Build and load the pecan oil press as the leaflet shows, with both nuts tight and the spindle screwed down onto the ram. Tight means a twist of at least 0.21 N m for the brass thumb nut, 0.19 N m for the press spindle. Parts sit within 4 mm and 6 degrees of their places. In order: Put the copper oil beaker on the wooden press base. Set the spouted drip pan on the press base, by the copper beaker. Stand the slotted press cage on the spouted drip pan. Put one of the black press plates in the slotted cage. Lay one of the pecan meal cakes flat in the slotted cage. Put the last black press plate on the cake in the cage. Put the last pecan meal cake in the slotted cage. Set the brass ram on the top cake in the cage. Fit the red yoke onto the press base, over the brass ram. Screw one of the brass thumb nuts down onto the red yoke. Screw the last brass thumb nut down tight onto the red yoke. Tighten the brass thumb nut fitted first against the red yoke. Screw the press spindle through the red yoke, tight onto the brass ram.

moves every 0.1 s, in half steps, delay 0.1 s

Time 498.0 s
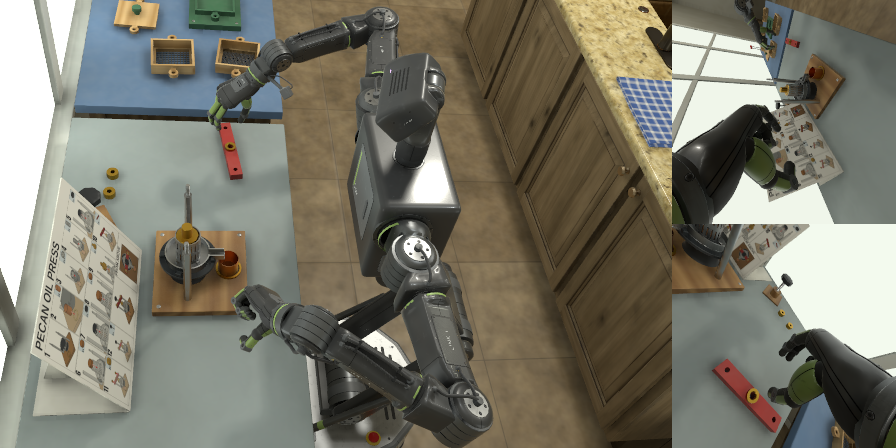C552 R476838591490599504412493453052t515513625i523580625m507580626r490540566l479539559e569779634 L495798413438578493511500401033t515486609i516419610m506457574r490460566l479461560e591782368

R500592522494526487500
R500582510494522491500
R501562504495516493500
R500536500497510496500
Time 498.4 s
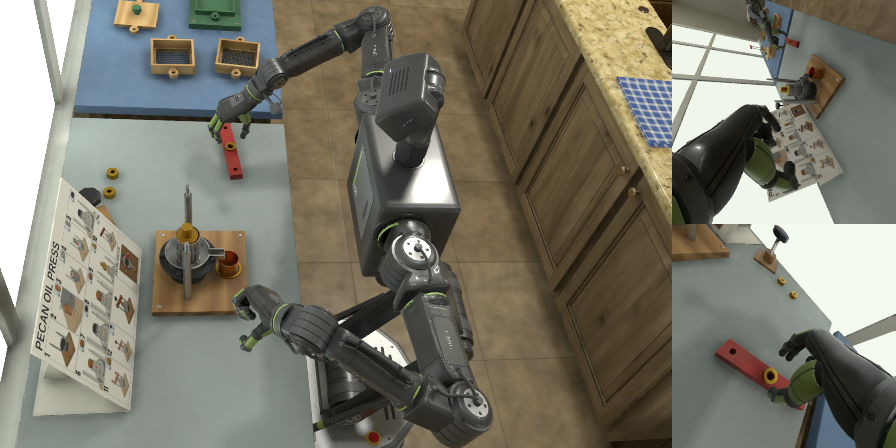C552 R477858595499600499405499470052t515513625i523580625m507580626r490540566l479539559e563781635 L495798413438578493511500401033t515486609i516419610m506457574r490460566l479461560e591782368

R500514500
hold
hold
hold
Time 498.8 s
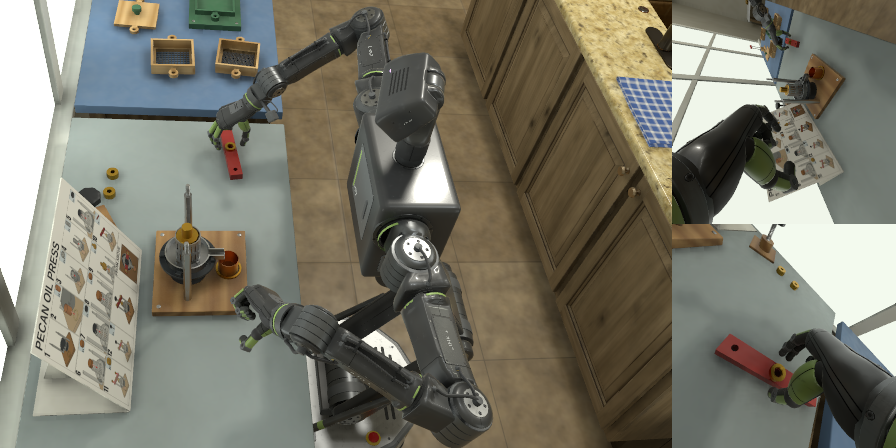C552 R477861595500600499404500473052t515513625i523580625m507580626r490540566l479539559e562781635 L495798413438578493511500401033t515486609i516419610m506457574r490460566l479461560e591782368

hold
R500498498
R499498496
hold
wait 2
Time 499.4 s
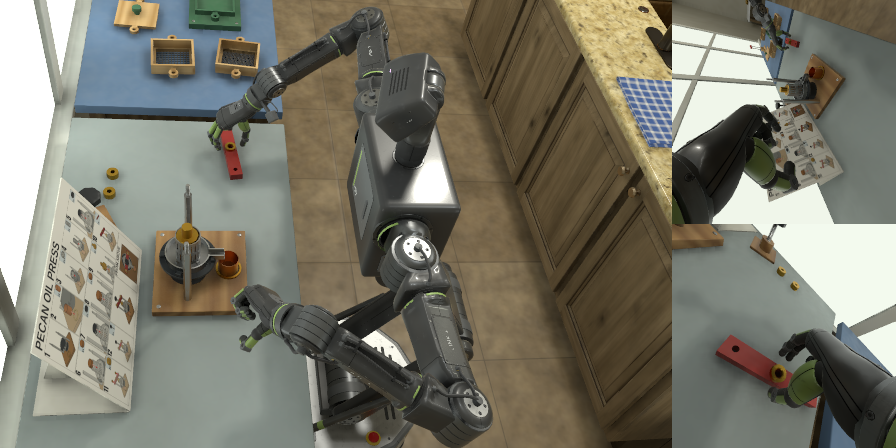C552 R477861594500600499404500473052t515513625i523580625m507580626r490540566l479539559e561781635 L495798413438578493511500401033t515486609i516419610m506457574r490460566l479461560e591782368

R498510502502500500500t500505500i500495500m500495500
R498522502
R500524502502502498500t500505500i500495500m500495500
R500520500t500505500i500495500m500494500
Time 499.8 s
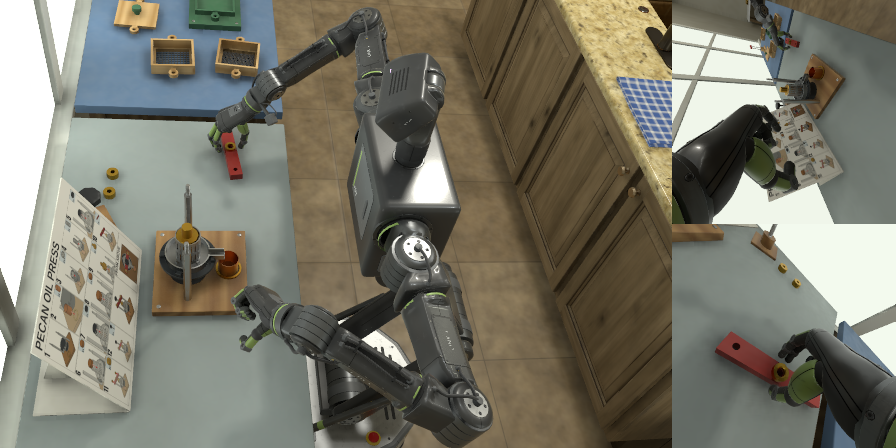C552 R477865595501600500404501474043t515517625i523575625m507575626r490540566l479539559e559782635 L495798413438578493511500401033t515486609i516419610m506457574r490460566l479461560e591782368

R500510500500500500500t500504500i500495500m500495500
Rt500505500i500495500m500494500
Rt500505500i500495500m500494500
Rt500506500i500495500m500494500
